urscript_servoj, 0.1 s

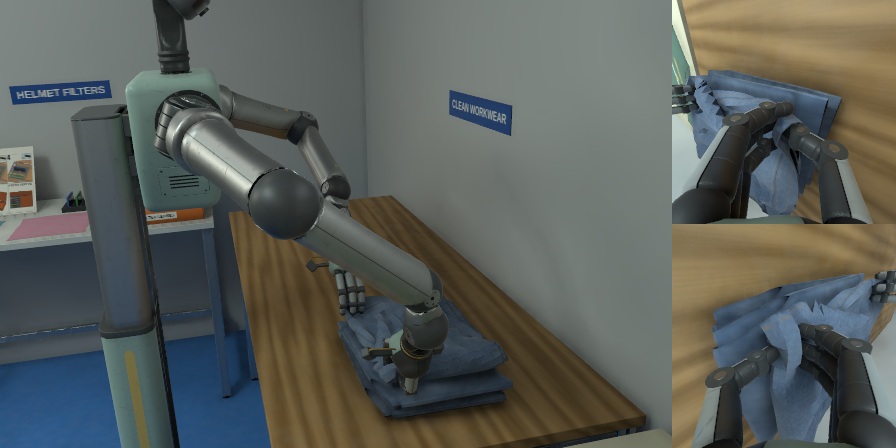R joints 68 71 -108 87 -39 34 20, 432 -358 878, 1 64 -76, 3 76 64, 19, tips 0 -14 140, 23 23 145, 0 23 145, -23 24 145. L joints 71 27 -112 105 -28 -11 64, 401 -69 886, -1 -59 -81, 1 81 -59, 0, tips 0 3 142, 23 1 142, 0 -14 148, -23 -4 145. Torso joints 859. Base. Camera 99 -1385 1558, 19 93 -32, 97 -22 -5
servoj([1.1864, 1.2471, -1.8804, 1.5107, -0.6744, 0.5858, 0.3493]) # right
rq_move(216) # right
set_thumb([0.000, -0.014, 0.140]) # right
set_index([0.023, 0.023, 0.145]) # right
set_middle([0.000, 0.023, 0.145]) # right
set_ring([-0.023, 0.024, 0.145]) # right
servoj([1.2458, 0.4762, -1.9602, 1.8332, -0.4969, -0.1835, 1.1184]) # left
rq_move(255) # left
set_thumb([0.000, 0.003, 0.142]) # left
set_index([0.023, 0.001, 0.142]) # left
set_middle([0.000, -0.014, 0.148]) # left
set_ring([-0.023, -0.004, 0.145]) # left
set_torso([0.859])
set_base([0.000, 0.000, 0.0000])

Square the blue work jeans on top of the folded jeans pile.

servoj([1.1842, 1.2475, -1.8798, 1.5132, -0.6729, 0.5850, 0.3500]) # right
rq_move(255) # right
set_thumb([0.000, -0.006, 0.137]) # right
set_index([0.023, 0.016, 0.144]) # right
set_middle([0.000, 0.016, 0.144]) # right
set_ring([-0.023, 0.016, 0.144]) # right
servoj([1.2462, 0.4769, -1.9603, 1.8348, -0.4976, -0.1847, 1.1194]) # left
set_thumb([0.000, -0.010, 0.134]) # left
set_middle([0.000, 0.003, 0.141]) # left
set_ring([-0.023, 0.002, 0.142]) # left
